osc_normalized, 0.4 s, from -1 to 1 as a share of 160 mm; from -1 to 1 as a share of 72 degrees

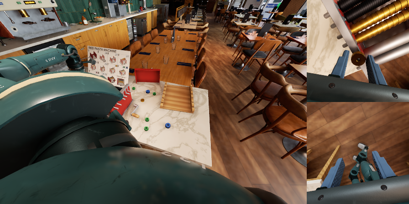R 256 -425 253, -3 0 -100, -82 -57 3, 59. L 121 703 178, 2 0 -100, -18 -98 0, 37. Base. Head 48 46. Camera 83 60 567, 46 52 -72, 75 -66 0

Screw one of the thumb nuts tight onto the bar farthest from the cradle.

[0.000, 0.000, 0.000, 0.000, 0.000, 0.000, -0.07, -0.002, 0.001, 0.000, -0.003, 0.005, 0.282, 0.63, 0.000, 0.000, 0.000, 0.000, 0.000]
